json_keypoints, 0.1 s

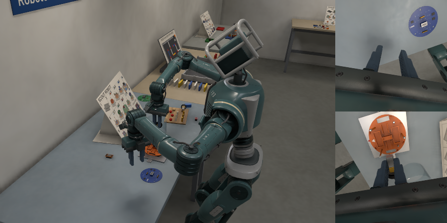R 393 48 1003, -1 -3 -100, 100 -1 -1, 13. L 357 380 1022, -1 0 -100, -60 -80 1, 37. Base. Camera -77 1322 1819, 27 -84 -48, -94 -33 4
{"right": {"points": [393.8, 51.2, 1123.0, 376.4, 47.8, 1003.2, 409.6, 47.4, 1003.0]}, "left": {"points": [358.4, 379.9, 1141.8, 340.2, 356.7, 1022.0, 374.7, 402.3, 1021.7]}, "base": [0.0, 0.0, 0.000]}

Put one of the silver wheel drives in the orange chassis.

{"right": {"points": [392.6, 56.2, 1095.0, 382.1, 53.2, 975.1, 402.1, 53.0, 975.0]}, "left": {"points": [358.6, 379.6, 1142.2, 340.5, 356.4, 1022.4, 375.0, 402.0, 1022.0]}, "base": [-0.2, 0.0, 0.000]}
